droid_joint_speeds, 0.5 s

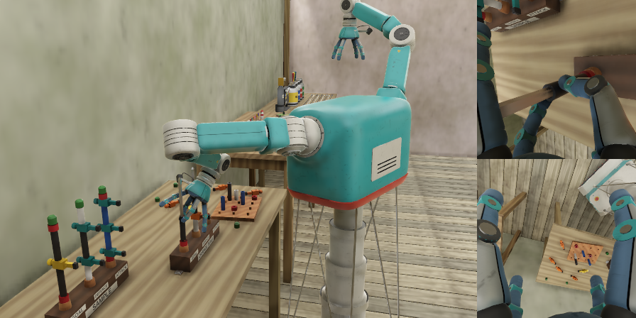R joints -1 144 17 67 141 -116 -91, 316 -479 615, 0 0 -100, 0 100 0, 126, tips 0 -73 123, 72 0 123, 0 72 123, -72 0 123. L joints 66 84 -90 135 -125 103 45, 314 470 167, 6 66 -74, 90 -35 -24, 14, tips 0 12 123, 82 0 119, 0 -15 124, -82 0 119. Torso joints 430. Base. Camera -717 1253 728, 68 -68 -28, -71 -70 -2

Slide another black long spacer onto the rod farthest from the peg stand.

[0.00, 0.00, 0.00, 0.00, 0.00, 0.00, 0.00, 0.00, 0.000, 0.000, 0.000, 0.000, 0.000, 0.000, 0.000, 0.000, 0.000, 0.000, 0.000, 0.000, 0.00, -0.01, 0.00, 0.00, 0.00, 0.00, 0.00, 0.86, 0.000, 0.015, 0.005, 0.000, 0.000, 0.000, 0.000, -0.021, 0.008, 0.000, 0.000, 0.000, 0.000, 0.000, 0.000, 0.000]
